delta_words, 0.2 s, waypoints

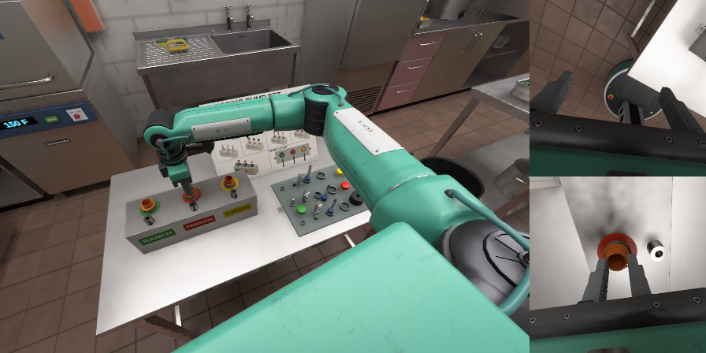R -229 498 397, 1 100 0, 39 -1 -92, 25. L -527 374 93, 0 100 0, 74 0 67, 110. Base. Head -27 48. Camera 650, 0 75 66, 100 0 0

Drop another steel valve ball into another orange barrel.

R right 0 tipaway 0 L right 0 B500500500 E501500
